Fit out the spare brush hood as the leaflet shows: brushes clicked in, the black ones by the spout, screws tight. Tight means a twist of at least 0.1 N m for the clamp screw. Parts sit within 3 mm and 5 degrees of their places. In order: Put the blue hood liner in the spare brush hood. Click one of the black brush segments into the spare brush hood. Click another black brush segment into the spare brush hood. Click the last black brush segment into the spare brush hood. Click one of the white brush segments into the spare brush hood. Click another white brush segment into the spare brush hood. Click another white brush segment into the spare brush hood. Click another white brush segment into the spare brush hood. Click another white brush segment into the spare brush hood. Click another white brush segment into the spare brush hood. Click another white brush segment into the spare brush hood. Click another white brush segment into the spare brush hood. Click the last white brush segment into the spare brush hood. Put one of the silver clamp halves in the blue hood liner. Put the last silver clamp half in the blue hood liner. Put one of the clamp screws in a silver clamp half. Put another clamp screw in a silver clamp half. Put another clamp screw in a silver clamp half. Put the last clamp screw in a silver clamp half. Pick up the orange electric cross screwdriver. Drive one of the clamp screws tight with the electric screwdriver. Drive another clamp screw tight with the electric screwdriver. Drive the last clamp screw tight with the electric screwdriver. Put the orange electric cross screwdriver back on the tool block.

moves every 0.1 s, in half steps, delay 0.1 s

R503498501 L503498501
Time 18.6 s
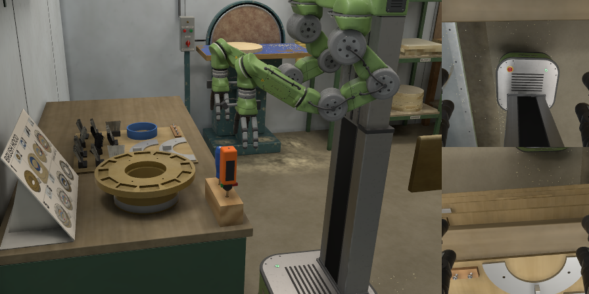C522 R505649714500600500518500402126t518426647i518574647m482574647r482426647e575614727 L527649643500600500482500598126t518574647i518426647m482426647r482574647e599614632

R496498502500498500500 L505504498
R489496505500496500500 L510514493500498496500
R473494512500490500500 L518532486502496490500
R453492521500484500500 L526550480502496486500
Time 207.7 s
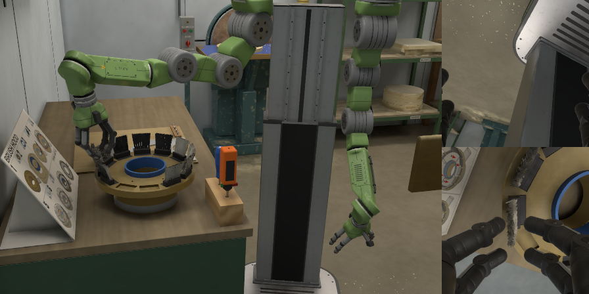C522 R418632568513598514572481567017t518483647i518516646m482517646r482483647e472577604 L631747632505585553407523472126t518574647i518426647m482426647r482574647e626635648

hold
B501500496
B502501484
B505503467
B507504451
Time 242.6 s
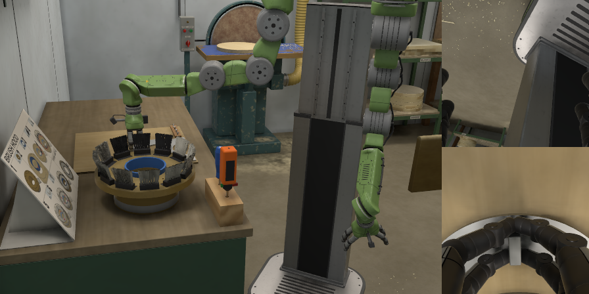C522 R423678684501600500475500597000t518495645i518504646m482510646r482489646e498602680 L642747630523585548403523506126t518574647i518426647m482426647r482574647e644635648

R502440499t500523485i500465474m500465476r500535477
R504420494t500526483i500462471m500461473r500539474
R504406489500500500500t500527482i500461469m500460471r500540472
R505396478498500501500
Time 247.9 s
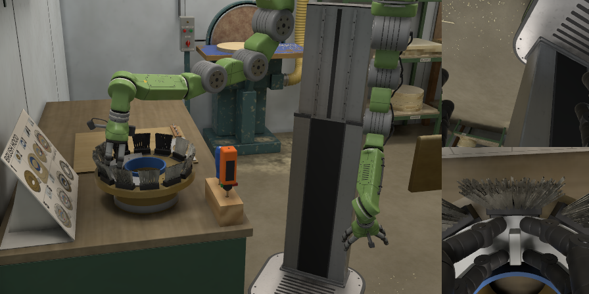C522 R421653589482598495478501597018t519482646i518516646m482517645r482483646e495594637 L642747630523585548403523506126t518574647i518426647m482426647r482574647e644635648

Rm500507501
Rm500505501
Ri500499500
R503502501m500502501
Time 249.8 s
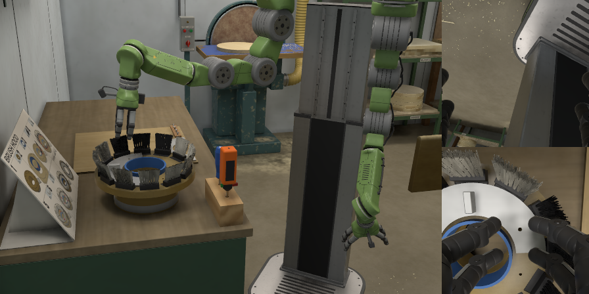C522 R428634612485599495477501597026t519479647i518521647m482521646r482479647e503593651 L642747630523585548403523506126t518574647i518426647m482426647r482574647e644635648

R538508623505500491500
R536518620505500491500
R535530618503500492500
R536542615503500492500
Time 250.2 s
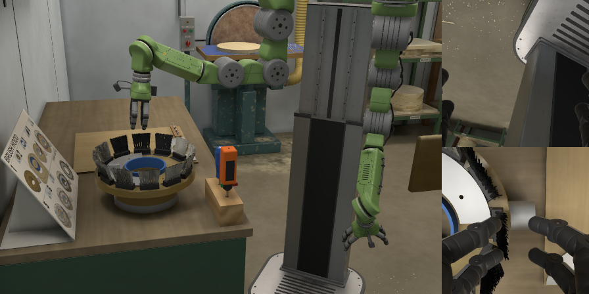C522 R436636638490599496476501597026t519479647i518521647m482521646r482479647e512596664 L642747630523585548403523506126t518574647i518426647m482426647r482574647e644635648

R535554612503498492500e535532539
R534562610506498493500e533538535 Le500498500
R533564608504500494500
R532564606504500494500
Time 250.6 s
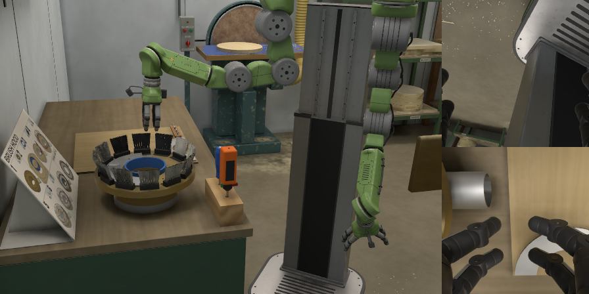C522 R443646662494600498476501597026t519479647i518521647m482521646r482479647e521602673 L642747631523585548403523506126t518574647i518426647m482426647r482574647e644636648

R532568602504500494500
R527562591502500495500
R522552573503500497500e514512516
R517540554503500497500e509506511
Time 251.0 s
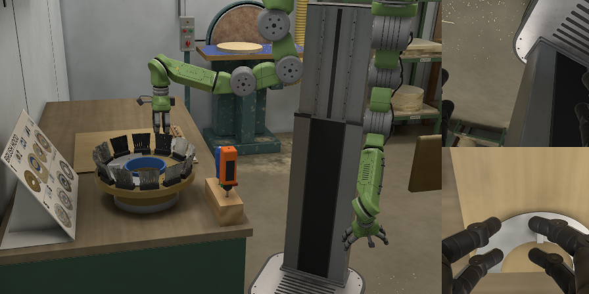C522 R449660683498600499476501597026t519479647i518521647m482521646r482479647e526608678 L642747630523585548403523506126t518574647i518426647m482426647r482574647e644635648

R513528534
R507516516
R504504505
hold
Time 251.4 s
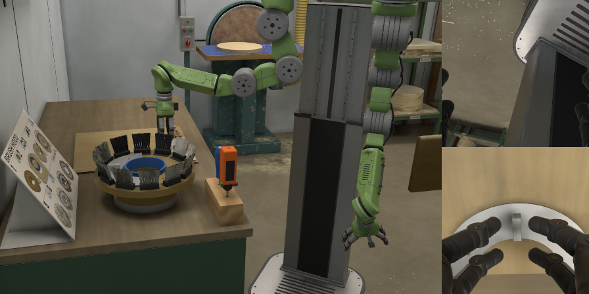C522 R452667691500600499476501597026t519479647i518521647m482521646r482479647e528609680 L642747630523585548403523506126t518574647i518426647m482426647r482574647e644635647

hold
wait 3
R500500500
hold
R500498500
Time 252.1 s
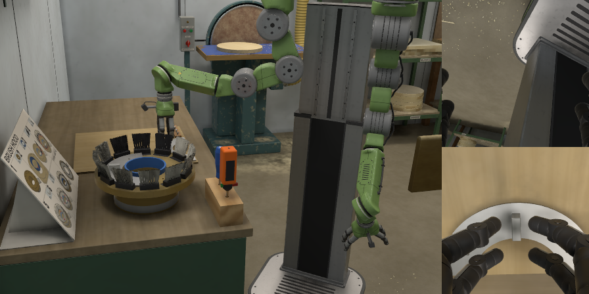C522 R452667691500600500476500597026t519479647i518521647m482521646r482479647e528609680 L642747630523585548403523506126t518574647i518426647m482426647r482574647e644635647

hold
hold
R501516502500498500500
R501532502
R500544500
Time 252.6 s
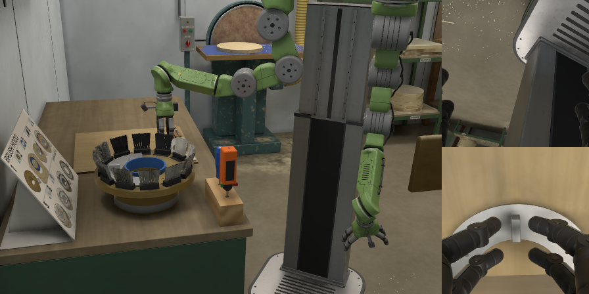C522 R451668691500600500475500597026t519479647i518521647m482521646r482479647e527609680 L642747630523585548403523506126t518574647i518426647m482426647r482574647e644635647

R498544501
R500534500
R503518501
R503506501
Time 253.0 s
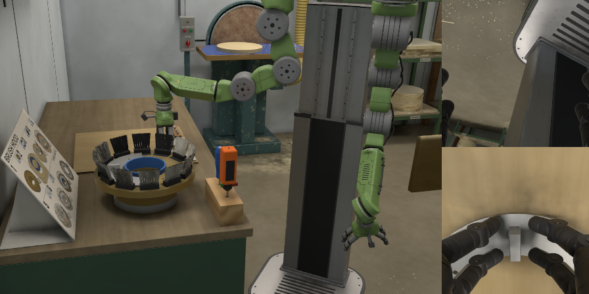C522 R451677691501600500475500597026t519479647i518521647m482521646r482479647e527613680 L642747630523585548403523506126t518574647i518426647m482426647r482574647e644635647

hold
hold
Rt500505500i500495500m500495500r500505500
hold
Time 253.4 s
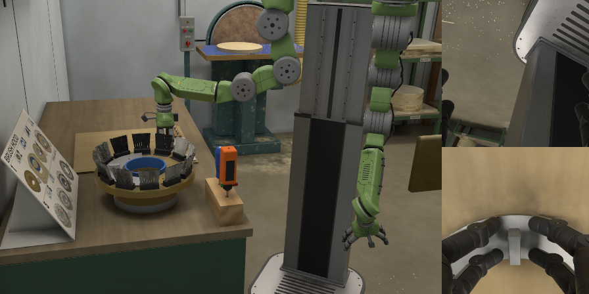C522 R451678691500600500475500597026t519479647i518521647m482521646r482479647e527613680 L642747630523585548403523506126t518574647i518426647m482426647r482574647e644635647

Rt500505500i500495500r500505500
Rt500505500i500495500m500495500r500505500
Rt500505500i500495500m500495500r500505500
Rt500505500i500495500m500495500r500505500
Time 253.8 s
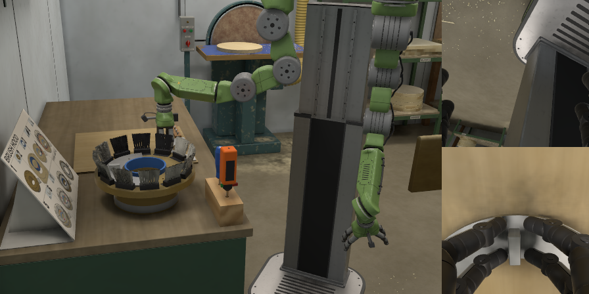C522 R451678691500600500475500597015t519485647i518515647m482516647r482484647e527613680 L642747630523585548403523506126t518574647i518426647m482426647r482574647e644635647

Rt500505500i500495500m500495500r500506500
Rt500505500i500495500m500495500r500500499
Rt500505500i500495500m500500499r500500499
Rt500505500i500495500m500500499
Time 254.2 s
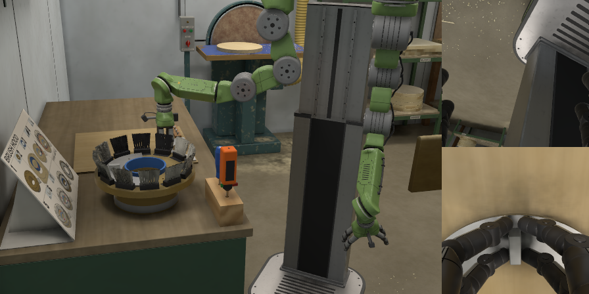C522 R451678691500600500475500597002t519491647i518510647m482512647r482487648e527613680 L642747630523585548403523506126t518574647i518426647m482426647r482574647e644635647

R502496499t500505497i500492496m500490496r500511496
R502488499t500516491i500476486m500473487r500528487
R500474500t500525482i500463472m500460474r500541474
R496458500t500528480i500461469m500457469r500543469
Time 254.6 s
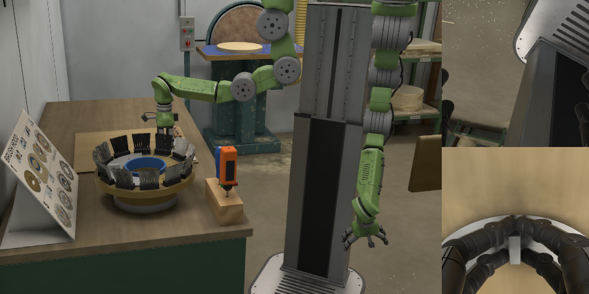C522 R451677691500600500475500597000t519495646i518506646m482511646r482488646e527613680 L642747630523585548403523506126t518574647i518426647m482426647r482574647e644635647

R486446498t500527481i500462470
R469438499i500462471r500542470
R449444503
R429460508
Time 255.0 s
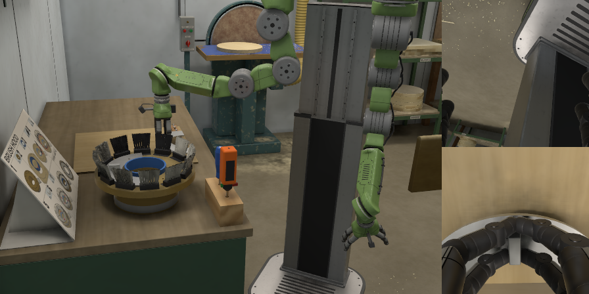C522 R448667691500600500475500597000t519496645i518505645m482510646r482489646e524609681 L642747630523585548403523506126t518574647i518426647m482426647r482574647e644635647

R421478514
R426490516
R443498515
R466500511t499523484i500465474m500461473r500539473
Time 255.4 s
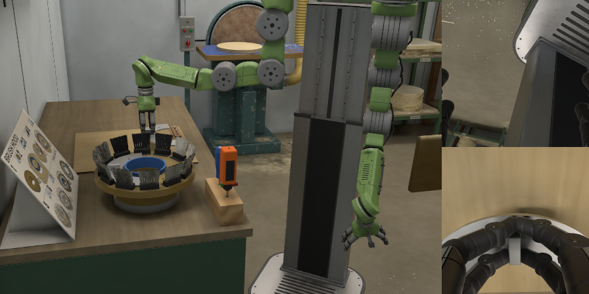C522 R432663694501600500475500597000t519496645i518505645m482510646r482489646e508603683 L642747630523585548403523506126t518574647i518426647m482426647r482574647e644635647

R484500507t499517489i500473482m500468481r500532481
Rt500510493i500482489m500476488r500524488
Rt500520487i500470479m500465478r500536478
Rt500526482i500464471m500458469r500542470
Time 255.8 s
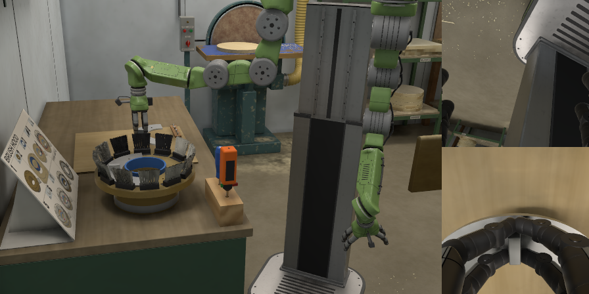C522 R426663695500600500475500597000t518495645i518505645m482510646r482488646e503602684 L642747630523585548403523506126t518574647i518426647m482426647r482574647e644635647

hold
R502492499i500464472 L501496502
R502478499e497478499 L503482501e501484502
R503462501e498462501 L502466499e500466500
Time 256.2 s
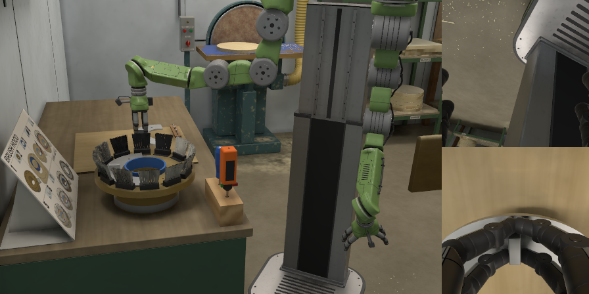C522 R426663695500600500475500597000t518495644i518505644m482510646r482489646e503602684 L642746631523585548403523506126t518574647i518426647m482426647r482574647e644635648

R503450501t500527483i500463472e498454501 L502456499e500456500
R504448500e498454501 L503454501e501456502
R504456500e497456499 L503460501e499458498
R503474501e497470499 L503476501e498472495
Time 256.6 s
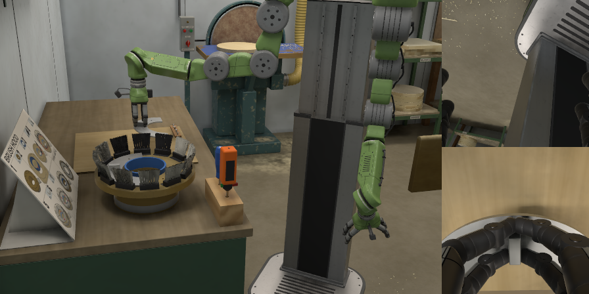C522 R426654695500600500475500597000t519496644i518505644m482510646r482489646e503593684 L642738630523585548403523506126t518574647i518426647m482426647r482574647e644627648

hold
R502496499
L500500500
hold
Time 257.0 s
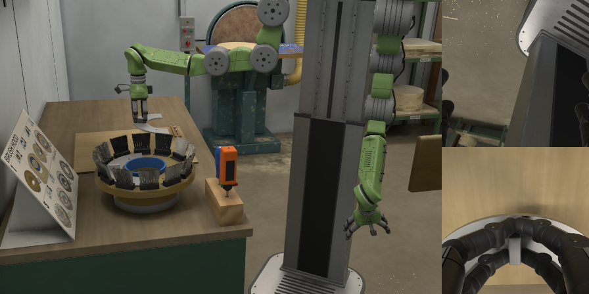C522 R426651695500600500475500597000t519496644i518505644m482510646r482489646e503590684 L642735631523585548403523506126t518574647i518426647m482426647r482574647e644623648

L502500499
R505492498502504499500
R511484495502508499500
R522470486500518500500
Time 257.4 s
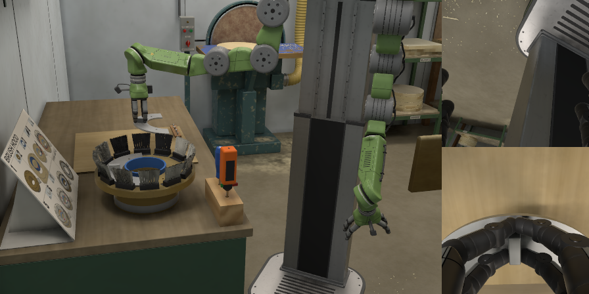C522 R426651695500600500476500597000t519496644i518505644m482510646r482489646e503590684 L642735631523585548403523506126t518574647i518426647m482426647r482574647e644623648

R532454475500532500500
R542436462499546498500
R550420449499558498500
R553416437499568498500
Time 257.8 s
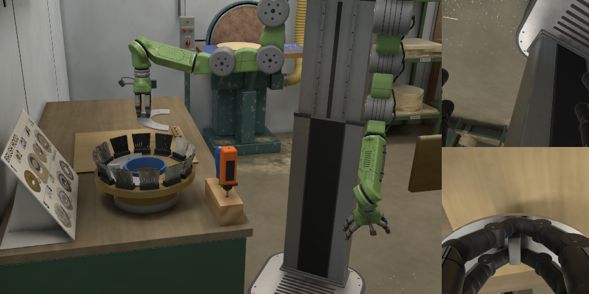C522 R432642690500600500498500600000t519496644i518505644m482510646r482489646e509589681 L642735630523585548403523506126t518574647i518426647m482426647r482574647e644623648

R550424430499572498500
R543440424499574498500
R536456418498574496500
R530472414498576496500
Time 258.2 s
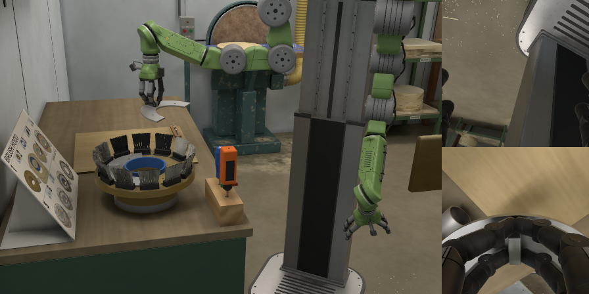C522 R442627676499600500547500588000t519496644i518505644m482510646r482489646e517586676 L642735630523585548403523506126t518574647i518426647m482426647r482574647e644623648

R524484412499576498500
R519492410499576498500
R517494411499576498500
R517492411499574498500e496498471
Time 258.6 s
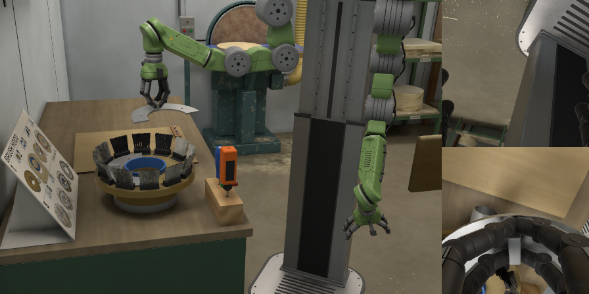C522 R447624657500600501587500550000t519496644i518505644m482510646r482489646e518588671 L642735630523585548403523506126t518574647i518426647m482426647r482574647e644623648

R515492412497574499500e498490470
R515492412498576501500e498490470
R520494412498576501500e497492469
R523494413498574501500e499492468
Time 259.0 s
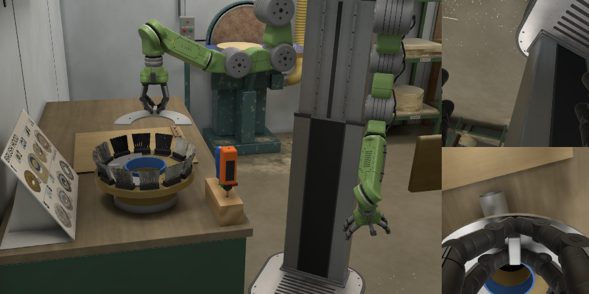C522 R450623638500600501600500497000t519496644i518505644m482510646r482489646e517587664 L642735630523585548403523506126t518574647i518426647m482426647r482574647e644623647

R526492416498574501500e501492469
R532492420498576501500e504494470
R539492421498576501500e509492472 Le500502500
R548496426498576501500e515496476
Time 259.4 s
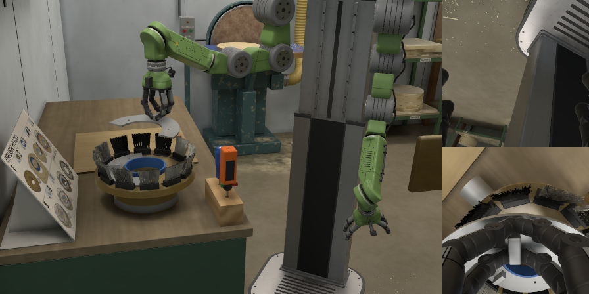C522 R455622620500600501583501445000t519496644i518505644m482510646r482489646e517585657 L642735630523585548403523506126t518574647i518426647m482426647r482574647e644623647

R553500432498574501500e520500480
R553512443497566499500e522508486
R548526456497556499500e523516492
R537538470498542501500e521524497
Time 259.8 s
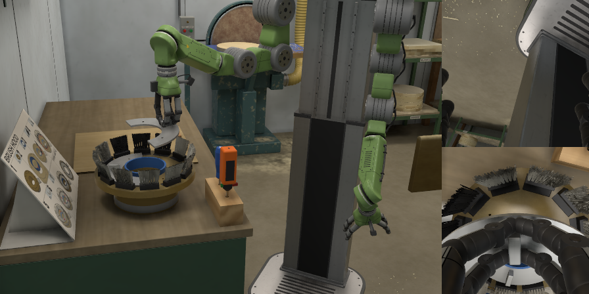C522 R465623605500600501544501410000t519496644i518505644m482510646r482489646e521585652 L642735630523585548403523506126t518574647i518426647m482426647r482574647e644623647

R525540482498528501500
R516534491498516501500
R506524499
R503514501
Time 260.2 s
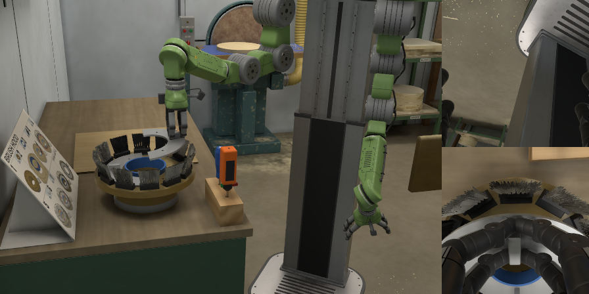C522 R471632600501600501523501403000t519496644i518505644m482510646r482489646e524590651 L642735630523585548403523506126t518574647i518426647m482426647r482574647e644623648

hold
hold
hold
hold
hold
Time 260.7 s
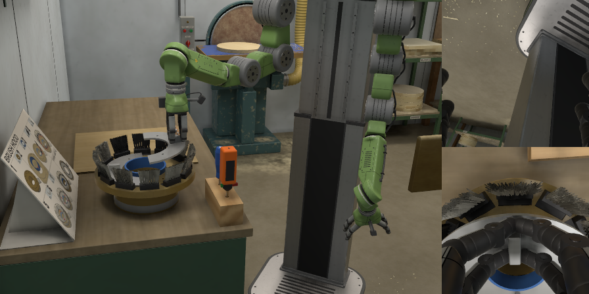C522 R471634600501600500522500402000t519496644i518505644m482510646r482489646e524592651 L642735630523585548403523506126t518574647i518426647m482426647r482574647e644623648

R503496503
hold
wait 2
R503514501500500504500
R503534501500498509500
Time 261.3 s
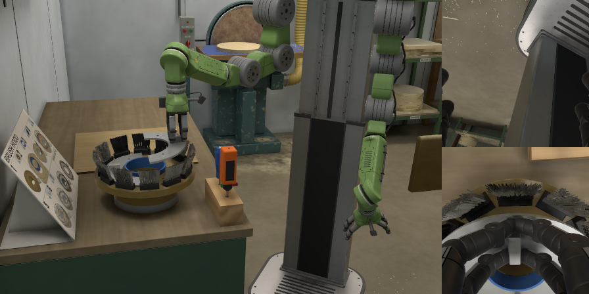C522 R471634600501600500522500403000t519496644i518505644m482510646r482489646e524592652 L642735630523585548403523506126t518574647i518426647m482426647r482574647e644623648

R503554501499498507500
R503564501498500505500
R503560501
R503544501499500503500
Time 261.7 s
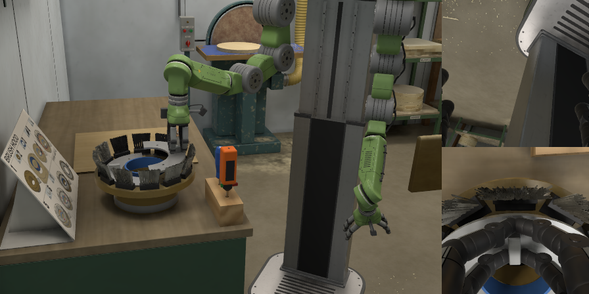C522 R471645600496600500523501403000t519496644i518505644m482510646r482489646e527599653 L642735630523585548403523506126t518574647i518426647m482426647r482574647e644623648

R502530504
R502522504
R503512503
R503504501
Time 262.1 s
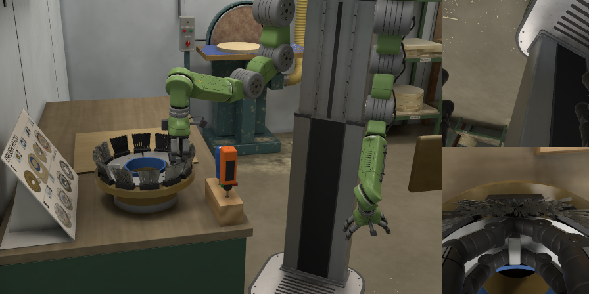C522 R471653600496600500523501403000t519496644i518505644m482510646r482489646e528604654 L642735630523585548403523506126t518574647i518426647m482426647r482574647e644623648

R503502501
hold
hold
R501502502t500523485i500466476m500462474r500539474
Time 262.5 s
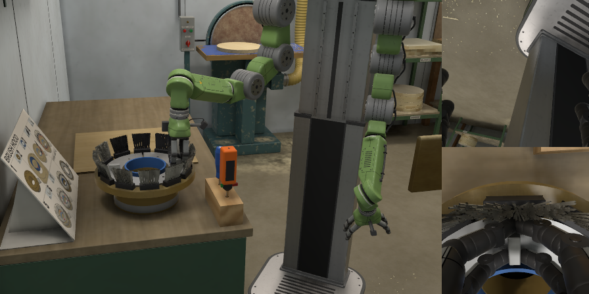C522 R471654600495600499523501403000t519496644i518505644m482509646r482488646e528604654 L642735630523585548403523506126t518574647i518426647m482426647r482574647e644623648

Rt500508494i500484490m500479488r500522488
Rt500490500i500507500m500502498r500499498
Rt500484502i500516502m500511500r500491500
Rm500513501r500490501
Rt500490503m500512502r500490502
Rt500493502i500508502m500505501r500496501
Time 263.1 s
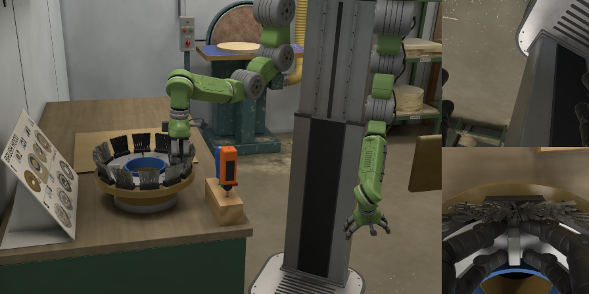C522 R471654600495600499523501403014t519484645i518514645m482517646r482482646e528604654 L642735630523585548403523506126t518574647i518426647m482426647r482574647e644623648

Rt500494502i500507502m500500501
Rm500498500r500501500
Rt500495501i500506502
hold
hold
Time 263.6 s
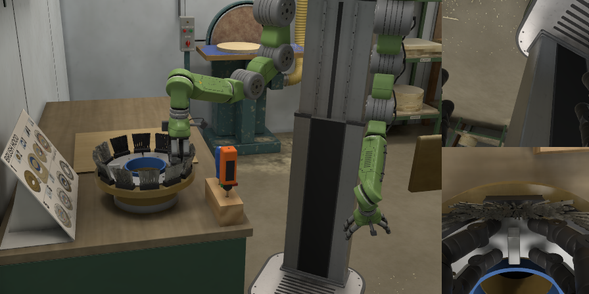C522 R471654600495600499523501403025t519479647i518520646m482521647r482478647e527604654 L642735630523585548403523506126t518574647i518426647m482426647r482574647e644623648

hold
R501498502
R501490502t499499501i500505502
R503472501t500502500i500504501
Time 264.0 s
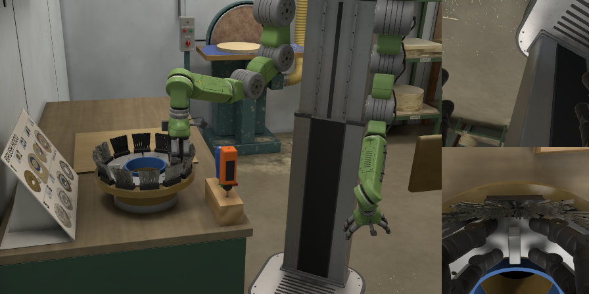C522 R471653600496600500523501403031t519476647i518523647m482521647r482479647e527604654 L642735630523585548403523506126t518574647i518426647m482426647r482574647e644623648

R501454502i500499500
R500438509500498500500t500503499i500497499
R496432520502498499500i500496499
R484436538504496498500
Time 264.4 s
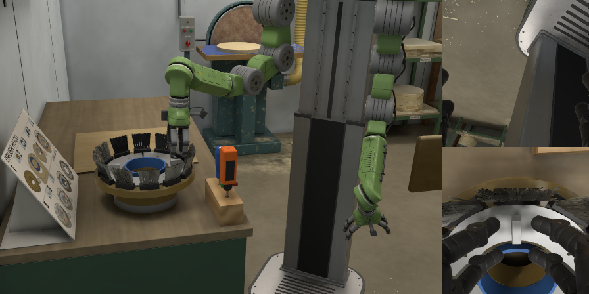C522 R471643601495600499524500403029t518478647i518523647m482521647r482479647e527600654 L642735630523585548403523506126t518574647i518426647m482426647r482574647e644623648

R473446558505492496500
R464464582504490494500e492460526 Le500502500
R458480602506488495500
R458496617508486494500
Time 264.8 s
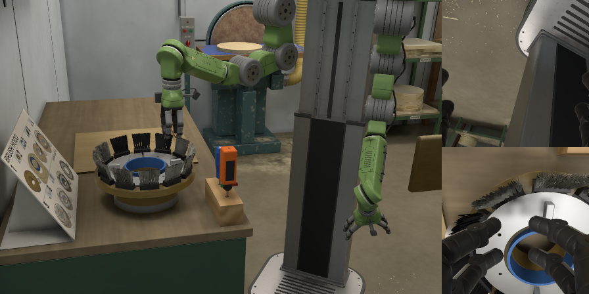C522 R464634615498600501529502404026t518479647i518521647m482521647r482479647e525593657 L642735630523585548403523506126t518574647i518426647m482426647r482574647e644623648

R461504623508486494500
R466510625507486492500
R470512625507486492500e492498532
R474516628508486494500
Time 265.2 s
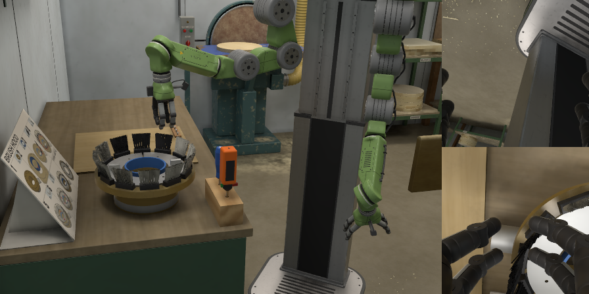C522 R456635641503600506539504408026t518479647i518521647m482521647r482479647e524589665 L642735630523585548403523506126t518574647i518426647m482426647r482574647e644623648

R478522628508486494500
R485524627507486492500
R487526628507486492500e492512530
R491526627506486493500 Le498498496
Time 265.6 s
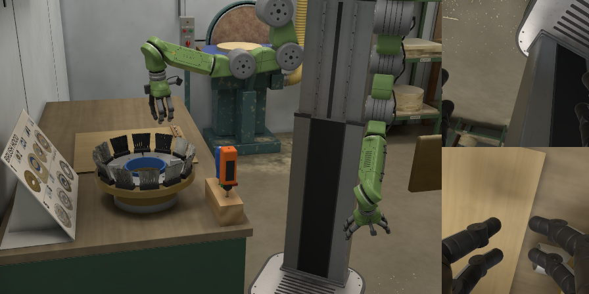C522 R452639668508599510549505413026t518479647i518521647m482521647r482479647e523589672 L642735630523585548403523506126t518574647i518426647m482426647r482574647e644624648

R495526627506486493500
R498526628508486494500
R503530628507486492500
R503528628507486492500
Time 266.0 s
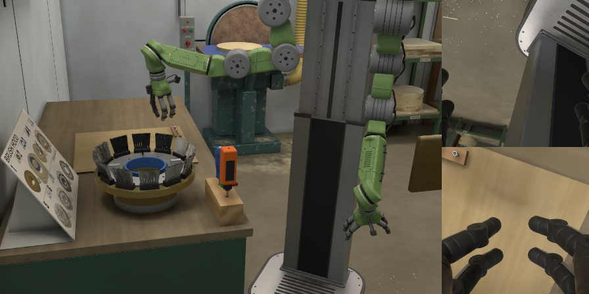C522 R451645695512598515558505419026t518479647i518521647m482521647r482479647e520591678 L642735630523585548403523506126t518574647i518426647m482426647r482574647e644623648

R504528627506486493500
R507530628506486493500
R511532627506486493500
R512534626507486492500
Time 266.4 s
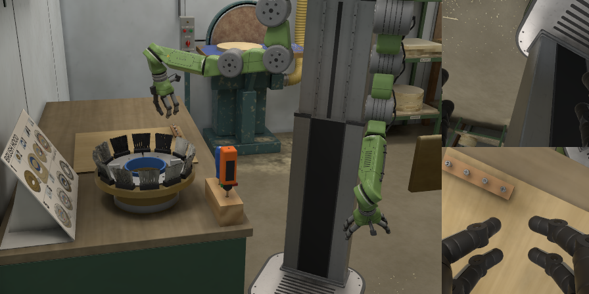C522 R452652722516597519566503425026t518479647i518521647m482521647r482479647e516592686 L642735630523585548403523506126t518574647i518426647m482426647r482574647e644623648

R512534624507486492500
R511538618506486493500
R513540612504486494500
R512538595505488496500
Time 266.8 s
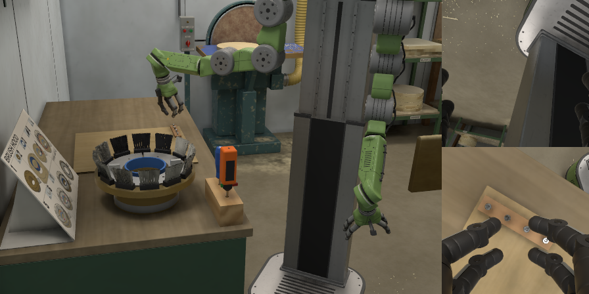C522 R454660748521595523573500432026t518479647i518521647m482521647r482479647e510592697 L642735631523585548403523506126t518574647i518426647m482426647r482574647e644623648

R509534575505492498500
R507526550504494498500
R503514527
R501506513503498501500
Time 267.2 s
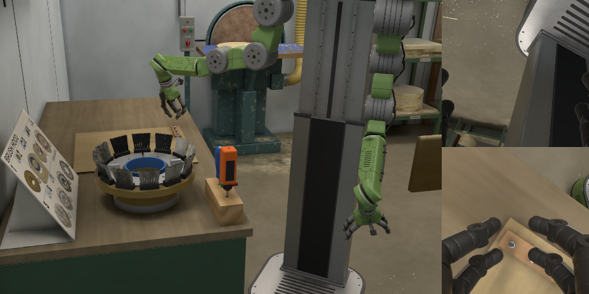C522 R456666762522594525577499436026t518479647i518521647m482521647r482479647e506593705 L642735631523585548403523506126t518574647i518426647m482426647r482574647e644623648

hold
hold
hold
hold
